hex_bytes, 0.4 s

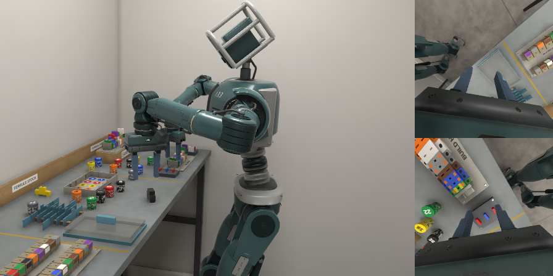R -131 498 1763, 4 100 5, 82 -1 -57, 50. L -161 378 1135, 1 100 0, -91 1 -42, 50. Base. Camera 1457, 1 23 97, 100 -4 0

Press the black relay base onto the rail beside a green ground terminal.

37CA807C17E87D6A688C18008008008008008008C1800800800
